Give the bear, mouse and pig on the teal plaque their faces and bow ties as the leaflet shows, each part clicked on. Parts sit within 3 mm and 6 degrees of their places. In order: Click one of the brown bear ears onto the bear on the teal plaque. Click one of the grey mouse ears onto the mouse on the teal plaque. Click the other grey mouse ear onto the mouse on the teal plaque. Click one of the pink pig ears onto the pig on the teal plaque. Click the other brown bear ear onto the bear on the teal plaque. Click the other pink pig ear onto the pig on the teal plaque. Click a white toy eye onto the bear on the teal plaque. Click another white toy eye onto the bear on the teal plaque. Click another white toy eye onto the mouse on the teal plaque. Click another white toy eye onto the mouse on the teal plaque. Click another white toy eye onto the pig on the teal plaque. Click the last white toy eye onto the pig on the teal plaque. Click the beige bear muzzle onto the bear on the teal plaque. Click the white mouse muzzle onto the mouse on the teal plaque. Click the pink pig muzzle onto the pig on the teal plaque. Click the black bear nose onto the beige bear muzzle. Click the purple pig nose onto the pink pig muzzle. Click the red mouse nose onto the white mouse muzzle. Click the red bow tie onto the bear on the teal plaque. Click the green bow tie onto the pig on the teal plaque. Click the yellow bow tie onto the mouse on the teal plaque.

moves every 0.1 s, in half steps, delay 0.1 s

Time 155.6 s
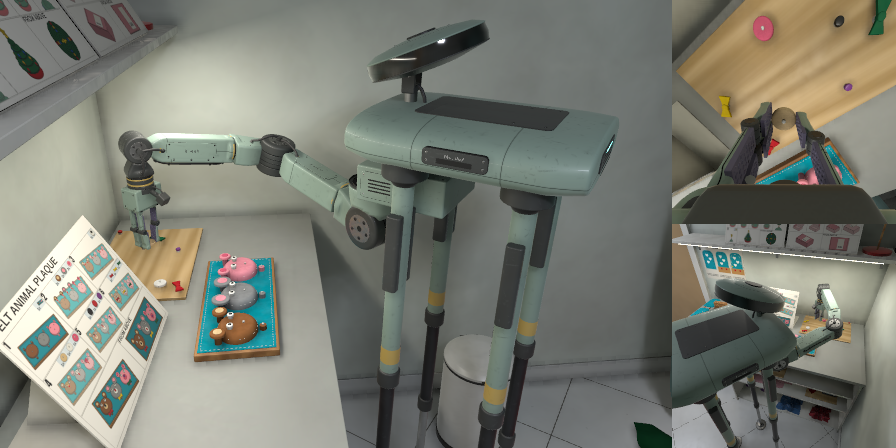C525 R380664562499600501545500589030e458620603

R581498424498470496500
R582500422499470498500
R583502423499470498500
R585502420499468498500
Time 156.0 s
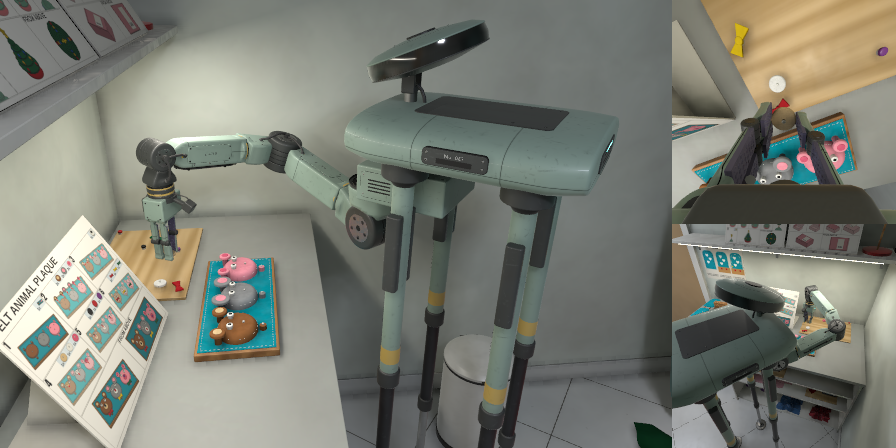C525 R400663543499600501521500598030e462619607

R583500423498470496500
R582500422498470496500
R582502422499470498500
R584502421499468498500
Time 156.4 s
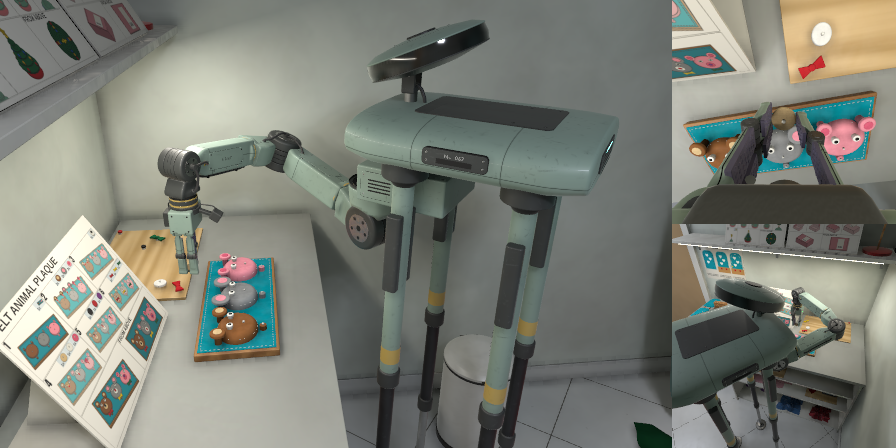C525 R416663528499600500501500600030e461618606

R583500423499470498500
R583502423499470498500
R580504423499470498500
R582508422499470498500
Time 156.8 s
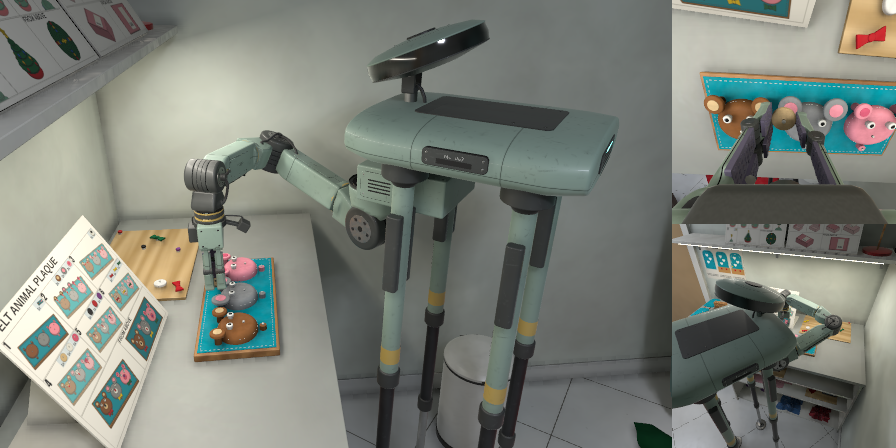C525 R434664512499600501478499598030e456617600

R572514433497474499500
R560518446497476499500
R538520464499484498500
R519520480499490498500
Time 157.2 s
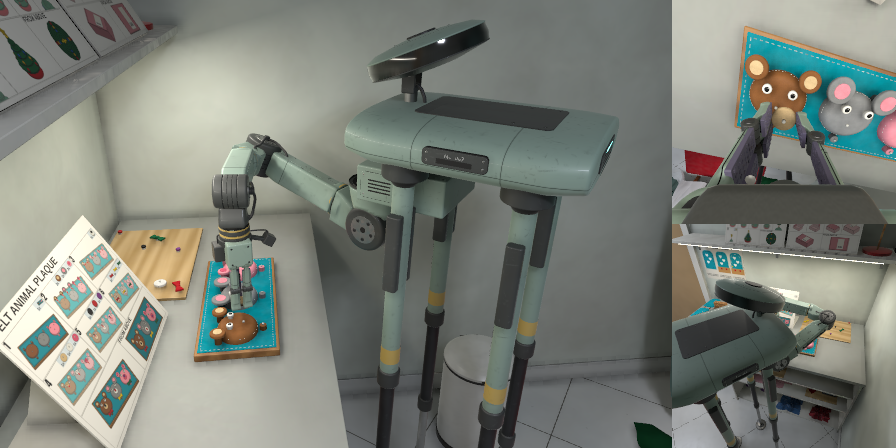C525 R448667498499600500460500592030e449616589

R505514493
R502504499
hold
hold
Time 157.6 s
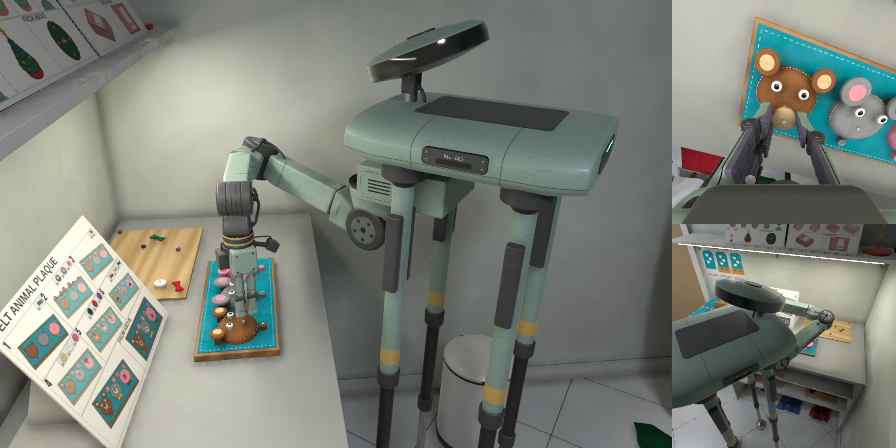C525 R450669497500600500457500590030e447617587

R497514499
R496524500
R496524500
R498520501
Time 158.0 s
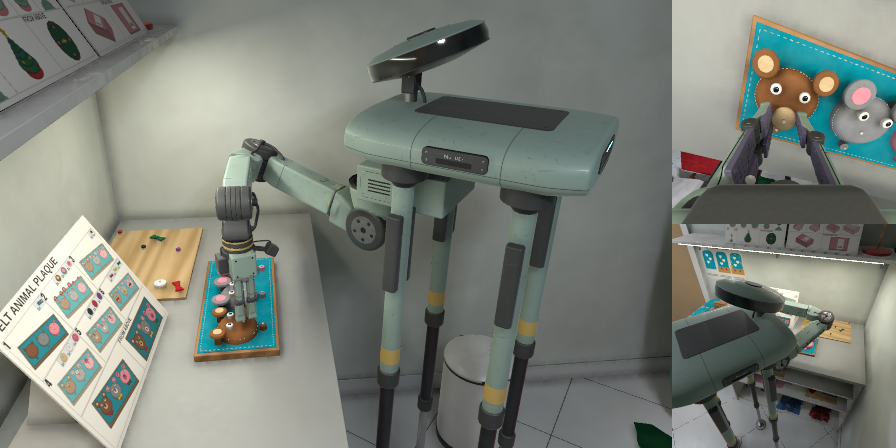C525 R449672497500600500457500590030e447618587

R500514500
R500512500
R500514500
R500516500
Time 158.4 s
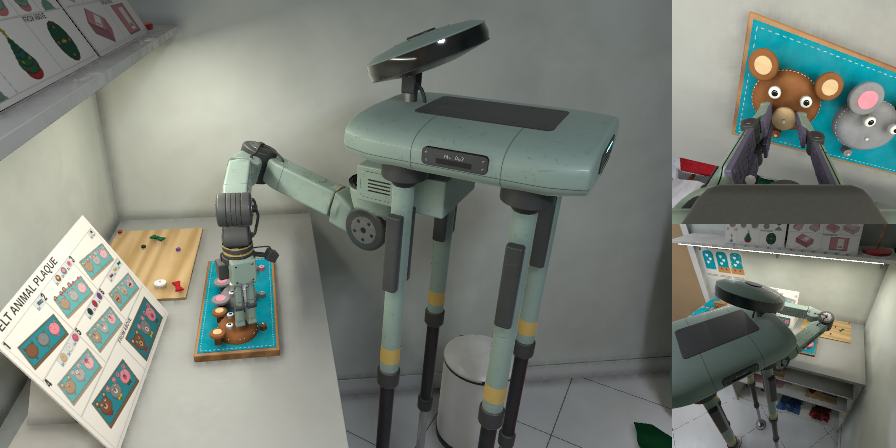C525 R449676497500600500457500590030e447620587

R500518500
R500526500
hold
hold
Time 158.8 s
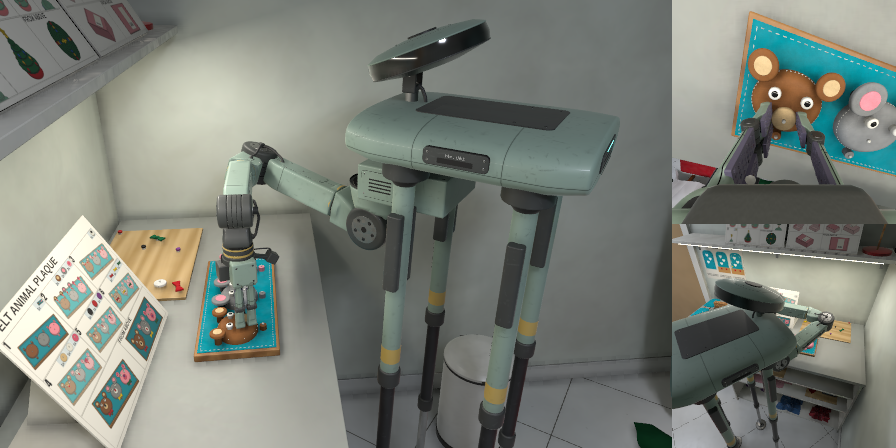C525 R449676497500600499457501590030e447621587

R500512500
R500500500
R500498500
hold
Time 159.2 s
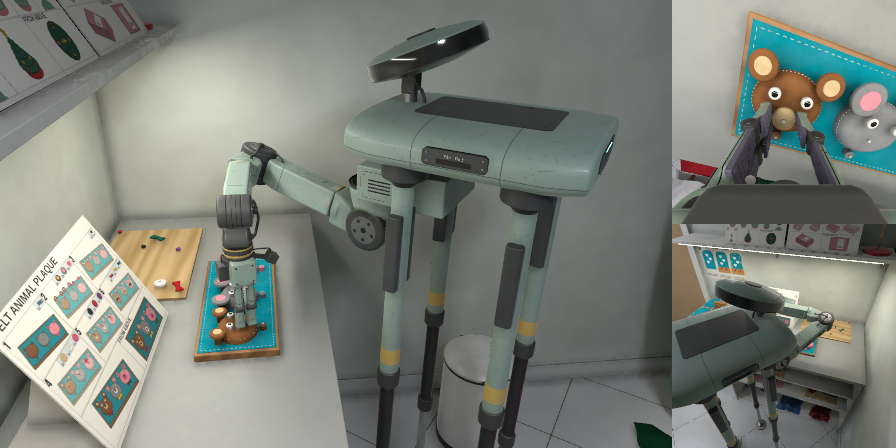C525 R449676497500600499457501590030e447621587

hold
hold
hold
R500498500503500501510
R500500500503500501509
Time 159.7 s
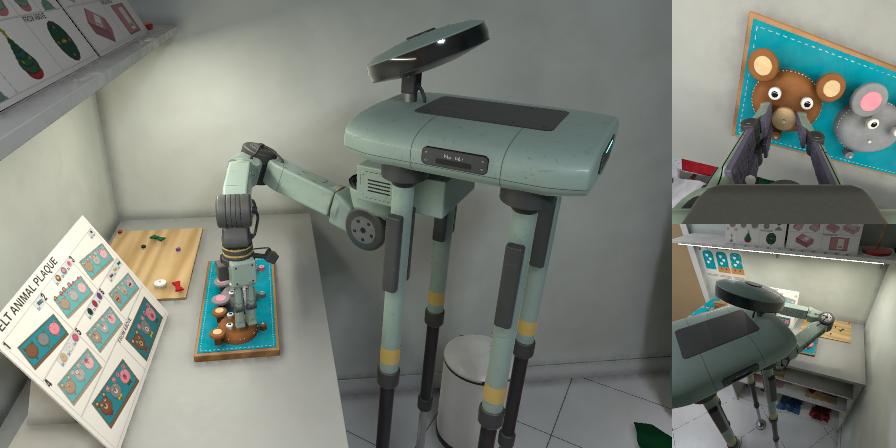C525 R449676497500600499457501590030e447621588

hold
hold
hold
R500498500
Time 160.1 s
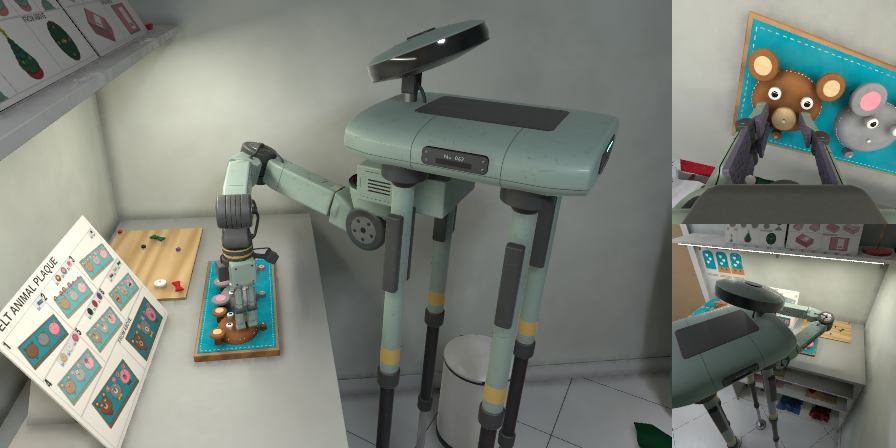C525 R449676497500600500457500590039e447621587

R500486500
R497470504500500500503
R478458518500506500500
R457454535500510500500
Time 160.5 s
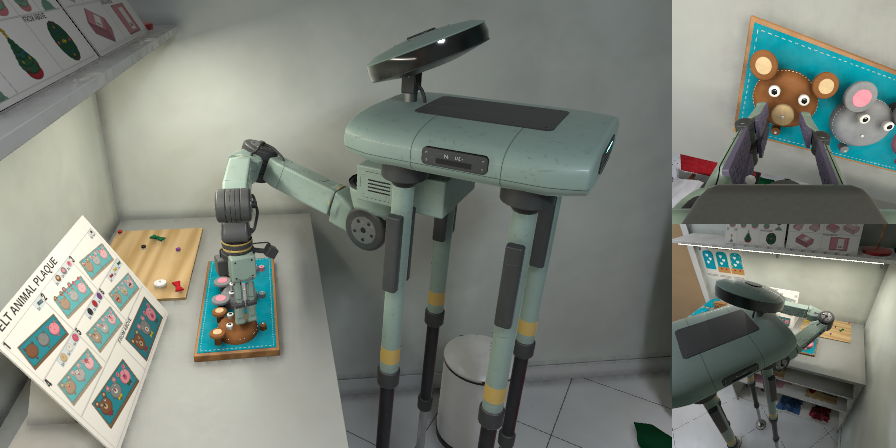C525 R447670498500600500459500591042e448618588

R434466552500514500500
R420484564500516500500
R412496570500516500500
R412502570503516501500
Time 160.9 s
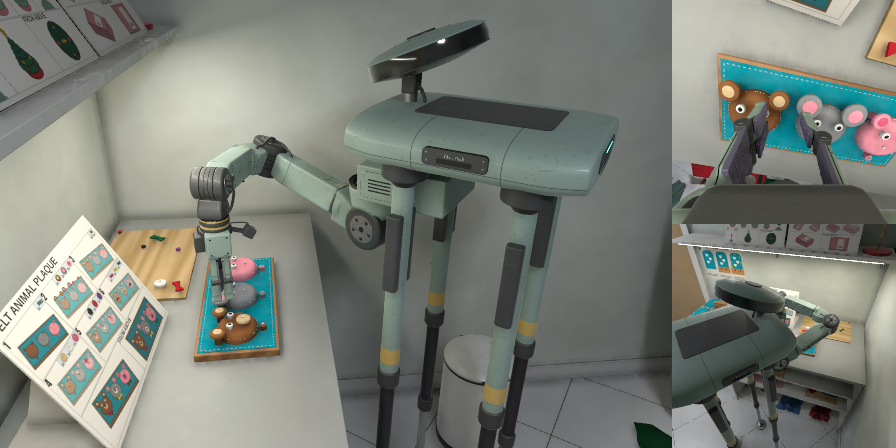C525 R431665511500600499469501595042e454620598

R412506570503516501500
R414508569501516502500
R412510570501516502500
R410510571501516502500
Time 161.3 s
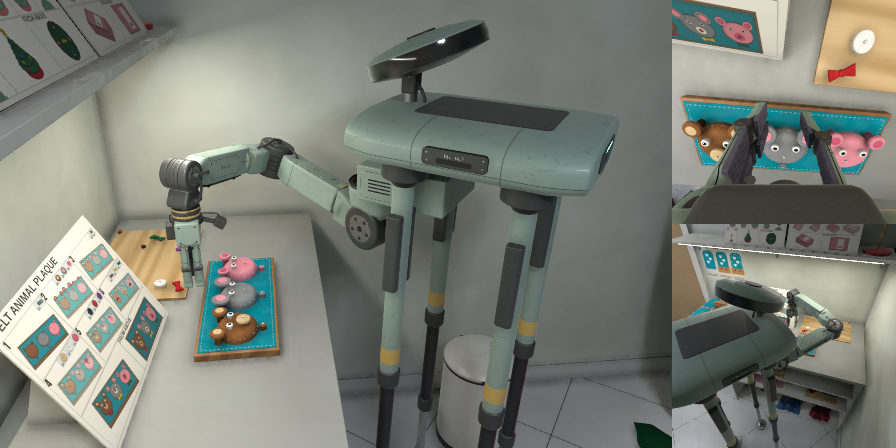C525 R414667525500600500479500598042e457622602

R414514569501516502500
R414520569501516502500
R425530560501514502500
R436538547501514502500
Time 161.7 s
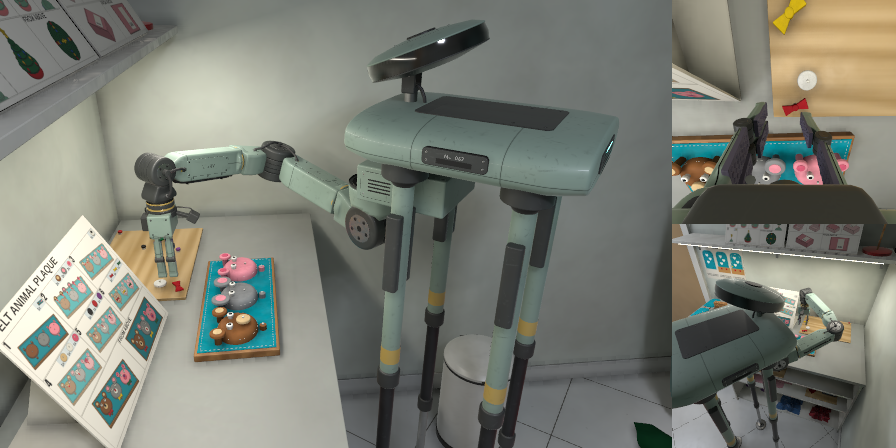C525 R396670540501600500491501600042e457625604

R457538530501510502500
R481530512501506502500
R495516503
hold
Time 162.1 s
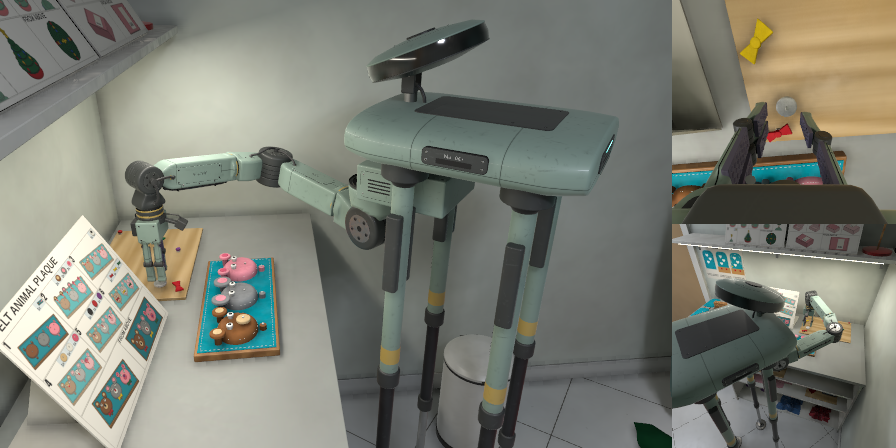C525 R388677546501600500498500600042e456629604

hold
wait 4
R499500498
hold
hold
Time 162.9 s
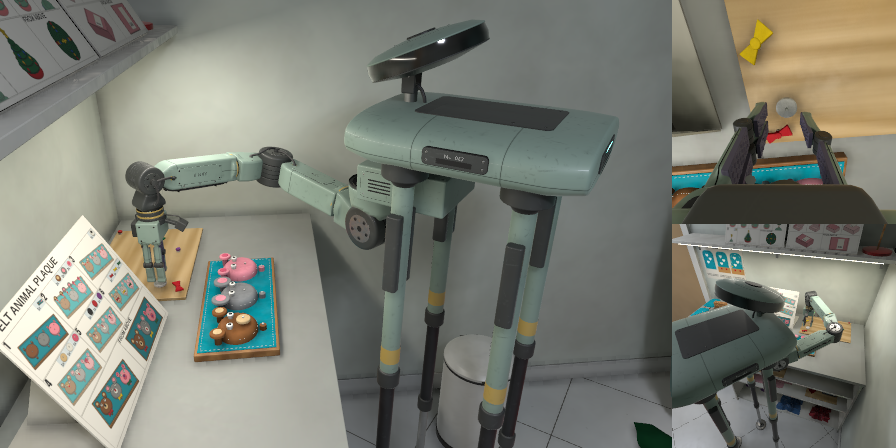C525 R388677545500600500498500600042e456629604

hold
R499510503
R496520506
R496528506
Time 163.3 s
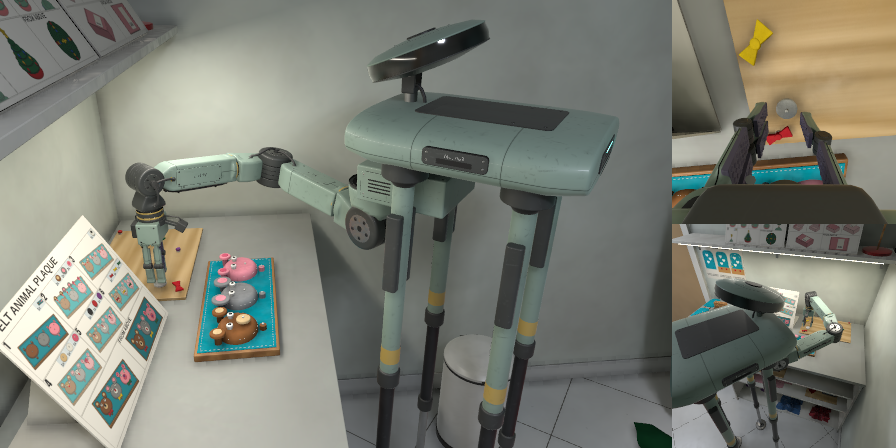C525 R388679546500600500498500600042e456630604

R496528504
R498522501
R498514501
hold
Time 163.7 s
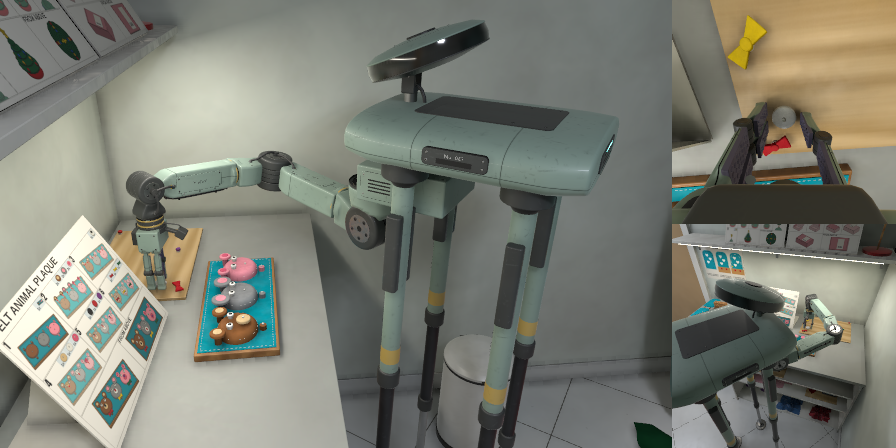C525 R387684547500600500498500600042e456632604

R500502500
R500500500500500500479
hold
hold
hold
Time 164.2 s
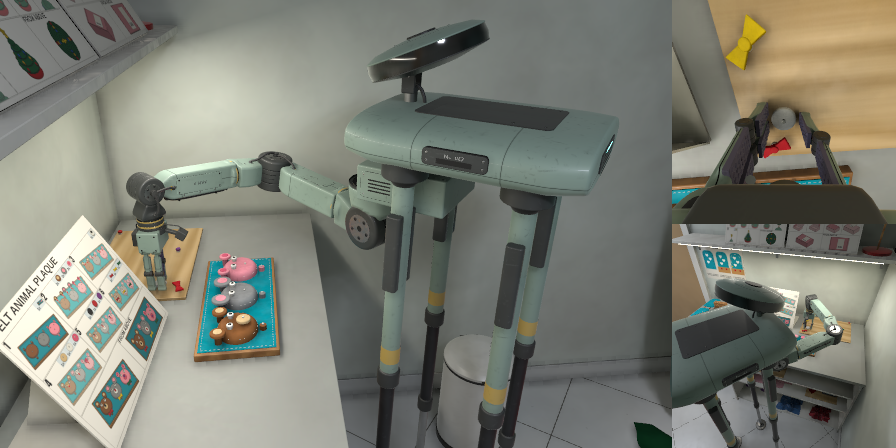C525 R387684547500600500498500600033e456632604

hold
hold
hold
hold
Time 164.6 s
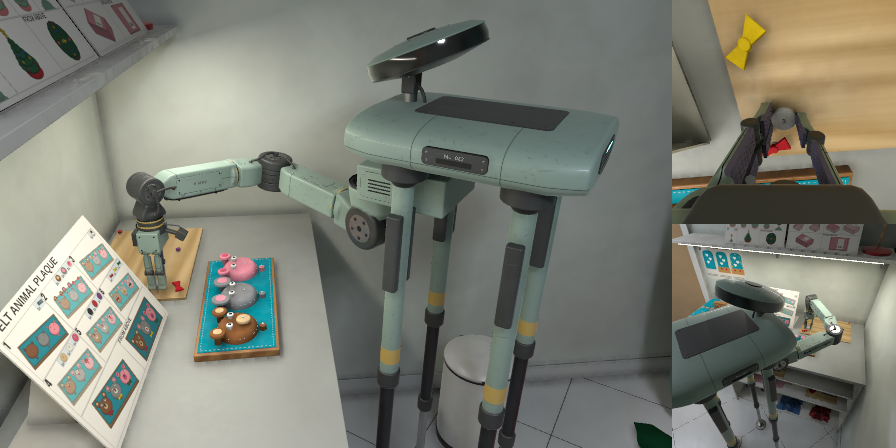C525 R387684547500600500498500600030e456632604

hold
hold
R500488500
R502472499500498500500
R510448497500494500500
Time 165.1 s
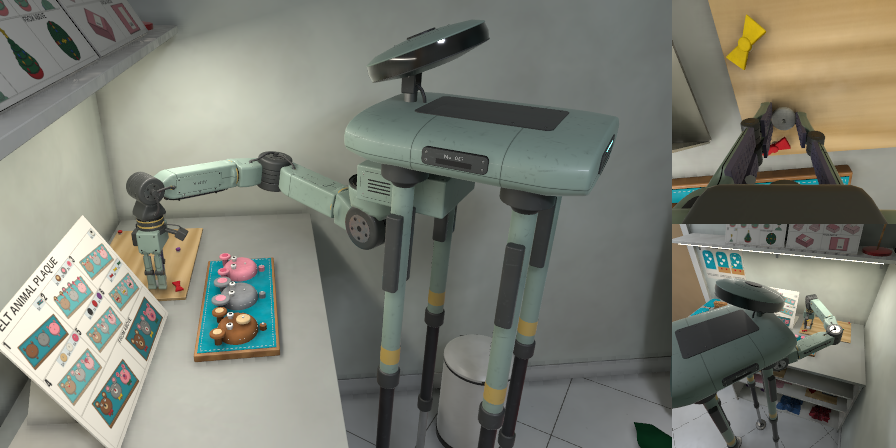C525 R387683547500600500498500600030e456632604

R523430493500488500500
R548428485500484500500
R573436477500482500500e531452518
R594456474500482500500e540446523
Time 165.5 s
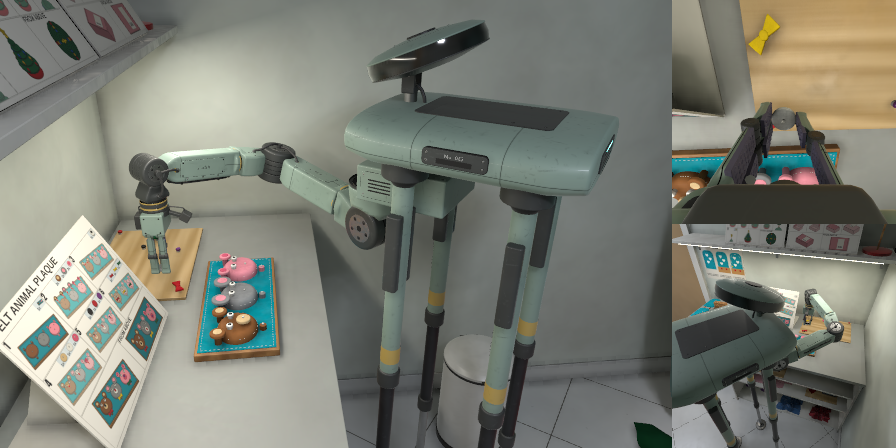C525 R395668544499600500488500599030e461622606

R603476469499482498500e539466525
R607490467498480496500e534484523
R607498467500480496500e529492522
R611502467501480497500e523500520
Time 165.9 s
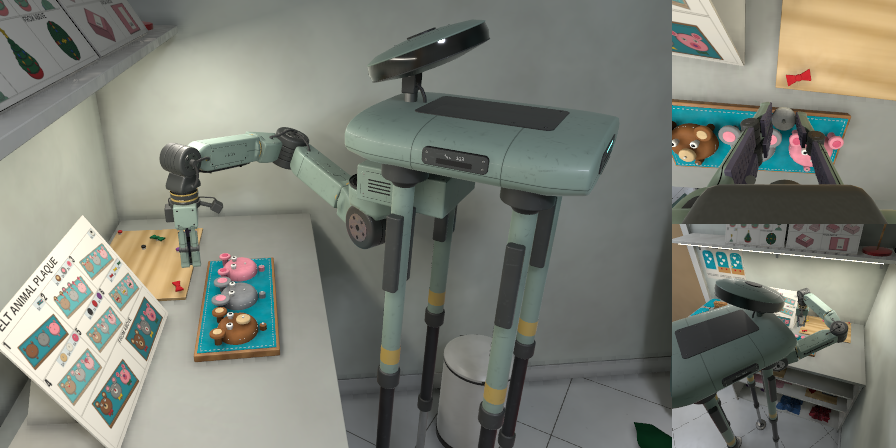C525 R414663538499600500476500597030e467617611

R607506467499482498500e519502515
R595514471498484496500
R582520475498484496500
R555524484499488498500
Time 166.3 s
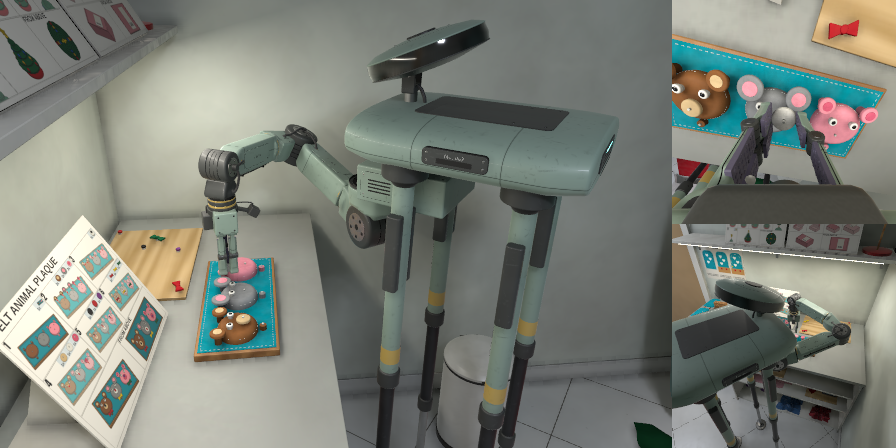C525 R439665531499600500461499592030e472617614

R527520491499494498500
R512514496
hold
hold
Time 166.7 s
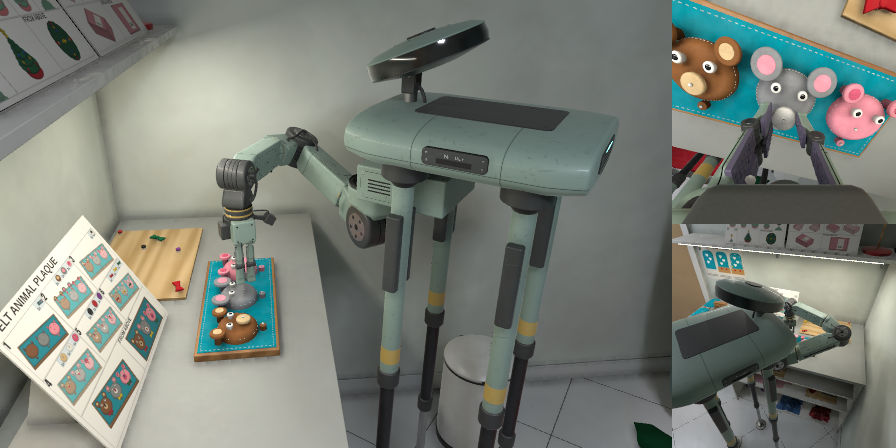C525 R444669529500600500457500590030e472619615

hold
R499512498
R499526498
R500526500
